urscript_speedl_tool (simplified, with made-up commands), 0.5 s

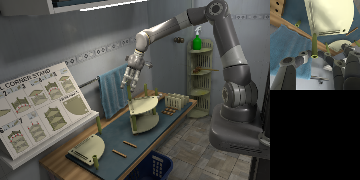R -86 501 1227, -42 91 0, -4 -2 -100, 16, tips 0 -22 175, 30 94 176, 0 17 177, -30 99 175. Base. Camera 802, -4 42 91, 100 9 0

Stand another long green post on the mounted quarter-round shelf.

speedl(in_tool([0.006, 0.000, 0.009, 0.00, 0.00, 0.00]), a=5)
rq_move(253)
set_thumb([0.000, 0.000, 0.000])
set_index([0.000, 0.000, 0.000])
set_middle([0.000, 0.000, 0.000])
set_ring([0.000, 0.000, 0.000])
set_base([0.000, 0.000, 0.000])
